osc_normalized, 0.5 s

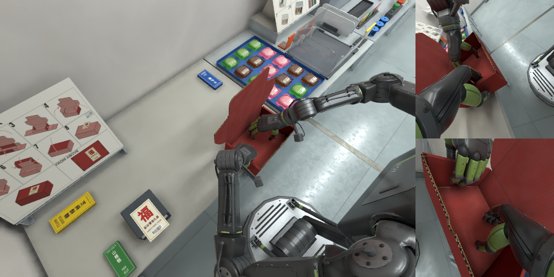R 441 -48 797, 0 0 -100, 73 68 0, 56, tips 15 11 124, 21 82 125, 4 83 125, -12 83 121, -28 85 109. L 395 107 819, 0 0 -100, -12 99 0, 3, tips 16 -44 121, 20 -62 124, 4 -63 124, -13 -63 120, -28 -63 109. Base. Camera 249 422 1597, 37 -31 -87, -64 -77 0

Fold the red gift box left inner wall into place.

[0.000, -0.002, 0.000, 0.000, 0.000, 0.000, -0.19, 0.003, -0.009, -0.002, -0.006, -0.003, 0.006, 0.000, 0.000, 0.000, 0.000, 0.000, 0.000, 0.000, 0.000, 0.000, 0.000, -0.002, 0.000, 0.000, 0.000, 0.000, 0.68, -0.036, 0.257, 0.126, 0.002, -0.156, 0.047, -0.003, -0.090, 0.021, -0.003, -0.060, 0.008, -0.003, -0.050, 0.002, 0.000, 0.000, 0.000]
